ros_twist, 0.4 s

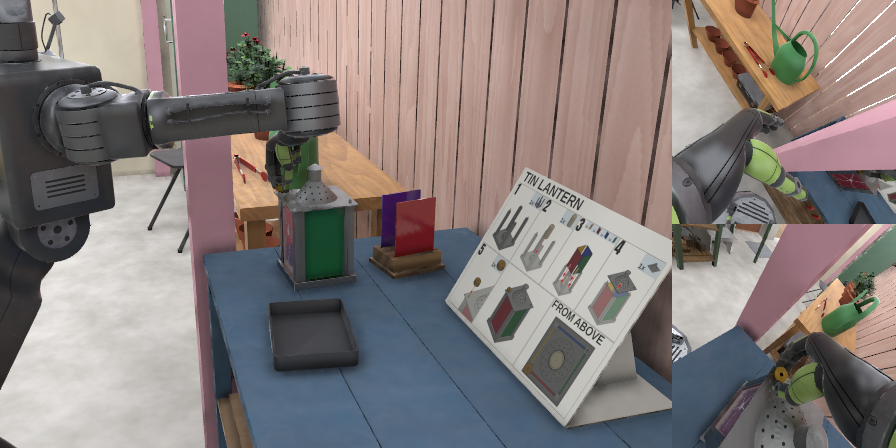R 488 -94 990, 1 0 -100, 21 98 0, 18, tips 15 30 124, 23 63 125, 6 62 125, -10 43 56, -22 42 51. L 328 324 1132, 31 -83 -46, -79 -50 37, 96, tips 15 12 123, 21 -106 124, 4 -106 125, -13 -107 122, -28 -104 102. Base. Camera -404 -1237 1427, 63 69 -34, 74 -67 0

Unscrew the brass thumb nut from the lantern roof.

right_twist: {linear: {x: 0.002, y: 0.000, z: -0.002}, angular: {x: -0.01, y: 0.03, z: 1.89}}
right_gripper: {position: 0.003}
right_thumb: {thumb_x: -0.001, thumb_y: 0.011, thumb_z: -0.003}
right_index: {index_x: -0.001, index_y: -0.005, index_z: -0.003}
right_middle: {middle_x: 0.000, middle_y: -0.003, middle_z: -0.002}
right_ring: {ring_x: 0.000, ring_y: 0.000, ring_z: 0.000}
right_little: {little_x: 0.000, little_y: 0.000, little_z: 0.000}
left_twist: {linear: {x: 0.000, y: 0.001, z: 0.000}, angular: {x: 0.00, y: 0.00, z: 0.00}}
left_gripper: {position: 0.096}
left_thumb: {thumb_x: 0.000, thumb_y: 0.000, thumb_z: 0.000}
left_index: {index_x: 0.000, index_y: 0.000, index_z: 0.000}
left_middle: {middle_x: 0.000, middle_y: 0.000, middle_z: 0.000}
left_ring: {ring_x: 0.000, ring_y: 0.000, ring_z: 0.000}
left_little: {little_x: 0.000, little_y: 0.000, little_z: 0.000}
cmd_vel: {linear: {x: 0.000, y: 0.000}, angular: {z: 0.000}}
